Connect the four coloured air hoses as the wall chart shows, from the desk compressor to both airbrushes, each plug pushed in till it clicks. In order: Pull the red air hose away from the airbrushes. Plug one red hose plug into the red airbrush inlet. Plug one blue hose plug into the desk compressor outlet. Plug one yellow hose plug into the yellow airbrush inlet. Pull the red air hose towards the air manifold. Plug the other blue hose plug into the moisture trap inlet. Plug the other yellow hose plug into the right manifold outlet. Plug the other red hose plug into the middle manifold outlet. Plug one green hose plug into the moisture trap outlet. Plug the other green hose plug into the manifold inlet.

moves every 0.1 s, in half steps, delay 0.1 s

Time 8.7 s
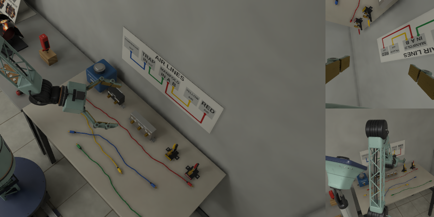C556 R487793439595530510500470595176e352664424

hold
R500496500
R500488500e500488500
R500476500e503476500
R500466500e503464500
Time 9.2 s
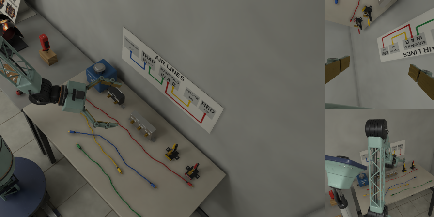C556 R487790439595529510500470595176e351661424

R500458500e497458500
R500448500e487454499
R500448500e487454499
R500454500e494456499
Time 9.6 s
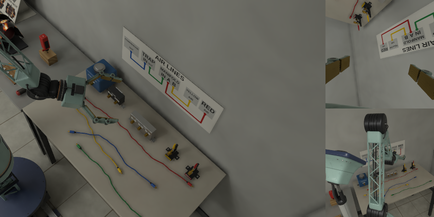C556 R487780439595530510500470595176e350652424

R500458500e500458500
R502458499e500458500
R500458500e503458500
R500460500e503458500
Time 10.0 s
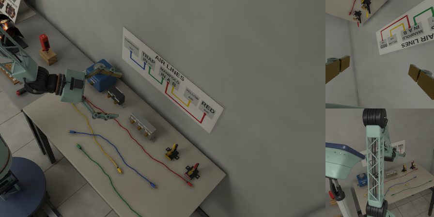C556 R487771439595530510500470595176e349643424

R500458500e500458500
R500460500e503460500
R500460500e503460500
R500460500e503460500
